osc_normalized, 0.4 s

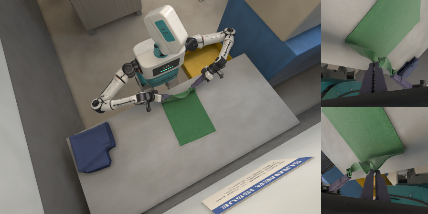R 282 -64 937, -2 71 -71, -71 -51 -49, 6. L 300 148 940, 2 -71 -70, 74 -46 49, 3. Base. Camera 736 -307 2154, -31 13 -94, 44 90 -2

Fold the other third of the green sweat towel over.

[0.177, -0.003, -0.106, 0.005, 0.079, -0.237, 0.89, 0.178, -0.017, -0.113, -0.015, 0.094, 0.275, 1.00, 0.000, 0.000, 0.000]
